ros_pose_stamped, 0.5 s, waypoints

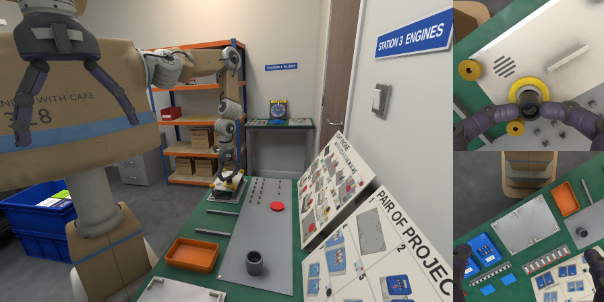R 284 10 1228, 0 0 -100, 0 100 0, 126, tips 0 -74 146, 0 74 147. L 58 486 862, 1 0 -100, -5 100 0, 20, tips 0 20 129, 0 -17 130. Base. Camera 674 -28 1287, -72 60 -34, 66 75 -7
right_pose: {position: {x: 0.2839, y: 0.0098, z: 1.2283}, orientation: {x: 0.000, y: -1.000, z: 0.001, w: 0.001}}
right_gripper: {position: 0.1261}
right_thumb: {thumb_x: 0.0000, thumb_y: -0.0744, thumb_z: 0.1461}
right_index: {index_x: 0.0000, index_y: 0.0736, index_z: 0.1467}
left_pose: {position: {x: 0.0580, y: 0.4863, z: 0.8619}, orientation: {x: -0.023, y: 1.000, z: 0.002, w: 0.003}}
left_gripper: {position: 0.0197}
left_thumb: {thumb_x: 0.0000, thumb_y: 0.0195, thumb_z: 0.1294}
left_index: {index_x: 0.0000, index_y: -0.0167, index_z: 0.1298}
base: {forward: 0.0000, left: 0.0000, turn_left: 0.000}

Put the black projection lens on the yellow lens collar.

right_pose: {position: {x: 0.2838, y: 0.0098, z: 1.2283}, orientation: {x: 0.000, y: -1.000, z: 0.001, w: 0.000}}
left_pose: {position: {x: 0.0579, y: 0.4859, z: 0.8522}, orientation: {x: -0.023, y: 1.000, z: 0.002, w: 0.003}}
left_gripper: {position: 0.0047}
left_thumb: {thumb_x: 0.0000, thumb_y: 0.0144, thumb_z: 0.1273}
left_index: {index_x: 0.0000, index_y: -0.0088, index_z: 0.1265}
base: {forward: -0.0001, left: 0.0000, turn_left: 0.000}
